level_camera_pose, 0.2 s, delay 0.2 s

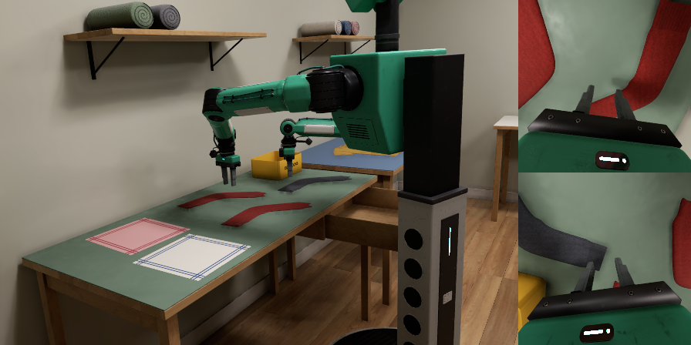R 112 494 2003, 0 100 1, -9 1 -100, 40. L -157 496 1900, 1 100 -1, -71 1 70, 40. Base. Camera 1387, -1 24 97, 100 6 0
R528624751500600501491501400040 L461624725501600499429501570040 B500500500

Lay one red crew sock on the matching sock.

R529623751500600501491501400040 L462624725500600499429501570040 B514525499
